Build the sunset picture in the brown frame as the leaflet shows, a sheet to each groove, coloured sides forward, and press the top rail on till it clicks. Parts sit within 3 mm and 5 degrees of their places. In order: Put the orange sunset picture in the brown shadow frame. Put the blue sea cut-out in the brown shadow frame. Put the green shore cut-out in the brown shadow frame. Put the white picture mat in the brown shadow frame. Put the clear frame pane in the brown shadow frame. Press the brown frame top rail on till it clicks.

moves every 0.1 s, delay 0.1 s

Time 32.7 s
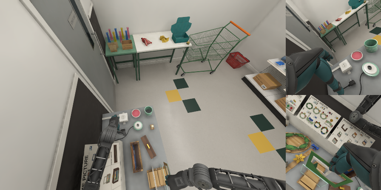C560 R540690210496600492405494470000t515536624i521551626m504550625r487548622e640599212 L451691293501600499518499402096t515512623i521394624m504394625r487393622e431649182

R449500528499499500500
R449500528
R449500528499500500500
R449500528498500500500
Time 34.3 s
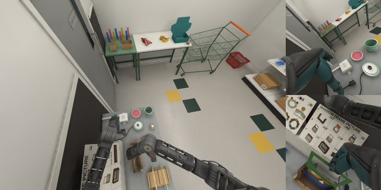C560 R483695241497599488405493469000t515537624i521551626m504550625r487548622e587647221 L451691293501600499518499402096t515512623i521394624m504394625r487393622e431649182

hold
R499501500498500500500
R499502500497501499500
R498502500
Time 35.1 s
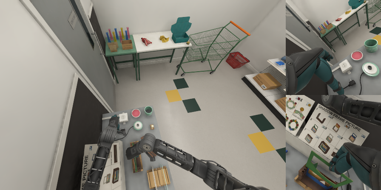C560 R482696241498599484404494471000t515537624i521551626m504550625r487548622e586647222 L451691293501600499518499402096t515512623i521394624m504394625r487393622e431649182

R500508502
R499508501502500500500
R500507498504500501500
R500505496
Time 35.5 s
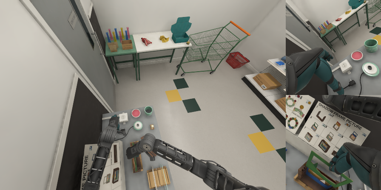C560 R482699242498599486404494471000t515537624i521551626m504550625r487548622e586647222 L451691293501600499518499402096t515512623i521394624m504394625r487393622e431649182

R501503497502500500500
hold
R500500499
hold
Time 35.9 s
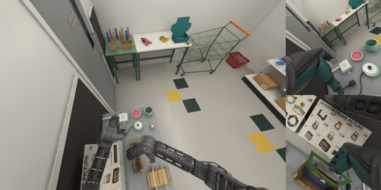C560 R482700241498599489404495471000t515537624i521551626m504550625r487548622e586647220 L451691293501600499518499402096t515512623i521394624m504394625r487393622e431649182

hold
hold
R501505500501500500500
R501510498
R501520497501500500500
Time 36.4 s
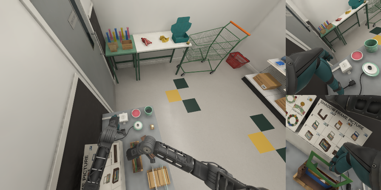C560 R482701240498599489404495471000t515537624i521551626m504550625r487548622e587647220 L451691293501600499518499402096t515512623i521394624m504394625r487393622e431649182

R500528497
R500537498501500500500e493502495
R500542499e490503496
R500540499
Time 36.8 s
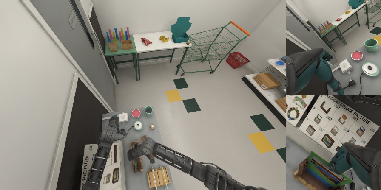C560 R483711239498599490404495471000t515537624i521551626m504550625r487548622e585647219 L451691293501600499518499402096t515512623i521394624m504394625r487393622e431649182

R500533500
R500522499
R500514499t501508498i500498499
R500507500t500503499i500499500r500499500
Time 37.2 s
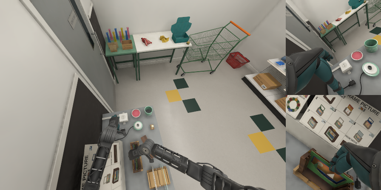C560 R483725239498600491404495471000t515537624i521551626m504550625r487548622e582648219 L451691293501600499518499402096t515512623i521394624m504394625r487393622e431649182

Rt500499500i500501500m500501500r500501500
Rt500497500i500505501m500504500r500504500
R500500500t500496500i500506501m500506500r500506500
Rt500493499i500514500m500510500r500513500
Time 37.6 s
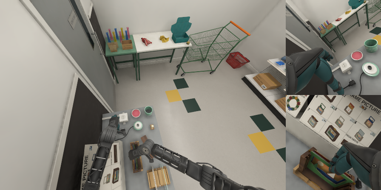C560 R483727239498600491404495471004t515533625i521551626m504553625r487550622e581648219 L451691293501600499518499402096t515512623i521394624m504394625r487393622e431649182

Ri500514499r500511500
Rt501500500i500508499r500508500
Rt500503501i500502500m500502501
hold
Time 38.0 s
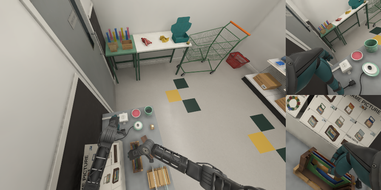C560 R483727239498600491404495471019t515529624i521564626m504562625r487562622e581648219 L451691293501600499518499402096t515512623i521394624m504394625r487393622e431649182

hold
hold
hold
R500495500
R502489499
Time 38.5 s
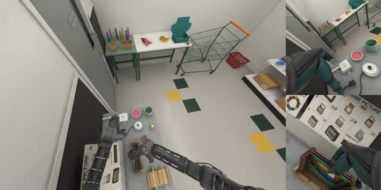C560 R483727239498600491404495471016t515531625i521563626m504562626r487563622e581648219 L451691293501600499518499402096t515512623i521394624m504394625r487393622e431649182

R507483494
R513482487
R523487476
R532495467500499501500
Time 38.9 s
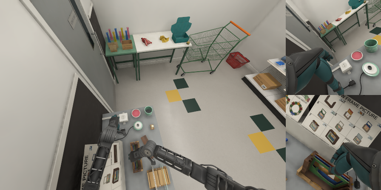C560 R486720236498600491404495471016t515531625i521563626m504562626r487563622e586647217 L451691293501600499518499402096t515512623i521394624m504394625r487393622e431649182

R539500460
R541501458501500501500e540480473
R542500457e539477473
R542500457e538474477
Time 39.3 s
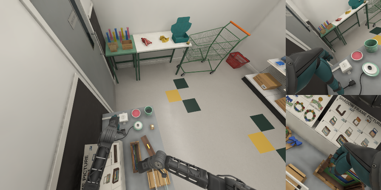C560 R501720220497600492405494470016t515531625i521563626m504562626r487563622e601641208 L451691293501600499518499402096t515512623i521394624m504394625r487393622e431649182

R541501459501499500500e535473482
R539504460
R532511467
R523518477
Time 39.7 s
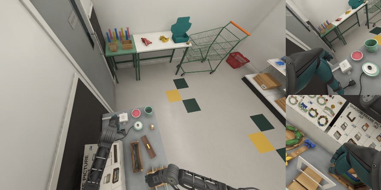C560 R518721203497600493405494469016t515531625i521563626m504562626r487563622e615631200 L451692293501600499518499402096t515512623i521394624m504394625r487393622e431649182

R512519488
R505515494
R501508499
hold
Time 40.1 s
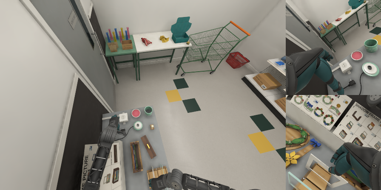C560 R522727198497600493405494469016t515531625i521563626m504562626r487563622e617629199 L451692293501600499518499402096t515512623i521394624m504394625r487393622e431649182

hold
R500500500
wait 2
R500506500
R500511500
R500514500500501501500
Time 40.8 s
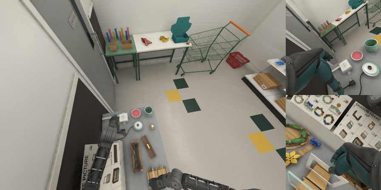C560 R522728199497600493405495469016t515531625i521563626m504562626r487563622e617629199 L451692293501600499518499402096t515512623i521394624m504394625r487393622e431649182

R500512499
R501508499500500500500
hold
R500501500
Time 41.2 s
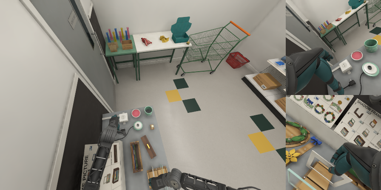C560 R522733198496600493405494470016t515531625i521563626m504562626r487563622e615631201 L451692293501600499518499402096t515512623i521394624m504394625r487393622e431649182

Rt500507500i500493500m500494500r500494500
hold
Rt500507499i500493499m500494499r500494499
Rt500507499i500493499m500494499r500494499
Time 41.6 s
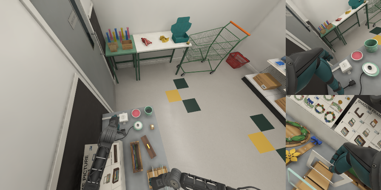C560 R522733199496600493405494470007t515536625i521558626m504558626r487558622e615631201 L451692293501600499518499402096t515512623i521394624m504394625r487393622e431649182

Rm500495500r500494500
Rt500501499i500499499m500501500r500494500
Rt500505497i500497498m500501499
Rt501510497i500495498m500499499
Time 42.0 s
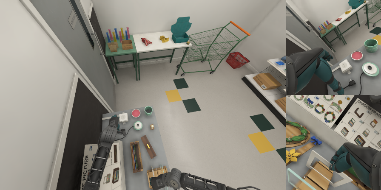C560 R522733198496600493405494470000t515539625i521554626m504553625r487551622e615631201 L451692293501600499518499402096t515512623i521394624m504394625r487393622e431649182

hold
Rt501508497r501498499
R500497500i499494498
R500492500
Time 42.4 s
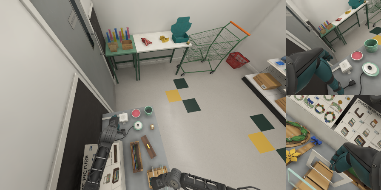C560 R522733198496600493405494470000t515540624i521555626m504553625r487551622e615631201 L451692293501600499518499402096t515512623i521394624m504394625r487393622e431649182

R500482500
R500471501
R501459501
R501450500e518480489
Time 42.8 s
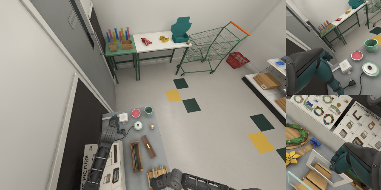C560 R522728199496600493405494470000t515539624i521554625m504553625r487550622e618628199 L451692293501600499518499402096t515512623i521394624m504394625r487393622e431649182

R501444500
R500442500
R498447504
R493456508
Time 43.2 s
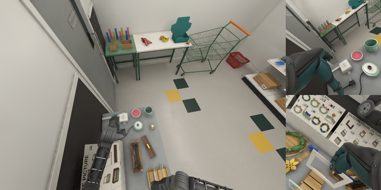C560 R522705199496600493405494470000t515539624i521554626m504553625r488550621e625620196 L451691293501600499518499402096t515512623i521394624m504394625r487393622e431649182

R485469517
R476483528499500500500
R468493537498500500500e470535510
R463498542t500508498i500495498r500499500e462540514
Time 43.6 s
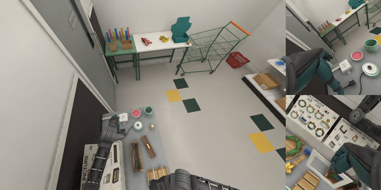C560 R517691205496600492405494470000t515539624i521554626m504553625r488550621e624621198 L451691293501600499518499402096t515512623i521394624m504394625r487393622e431649182

R462499544498499500500e457539519
R461500545498499500500
R461500545
R462500543499500500500
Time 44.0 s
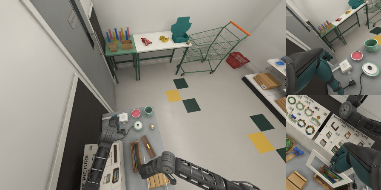C560 R502691223496599489405493469000t515539624i521554625m504553625r487550622e608637205 L451691293501600499518499402096t515512623i521394624m504394625r487393622e431649182

R466501539499500500500
R471504533498500500500
R481508523
R490511513
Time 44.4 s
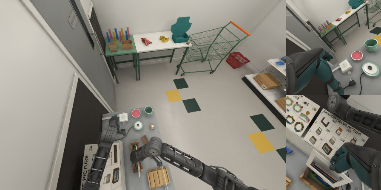C560 R490691237497599488405493469000t515540624i521554625m504553625r487550622e592645217 L451691293501600499518499402096t515512623i521394624m504394625r487393622e431649182

R497510504
hold
hold
R500500500
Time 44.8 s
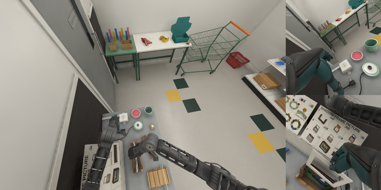C560 R486695242497599487405493469000t515540624i521554625m504553625r487550622e589646219 L451691293501600499518499402096t515512623i521394624m504394625r487393622e431649182

hold
hold
R500501500501499500500
R500503500501498500500
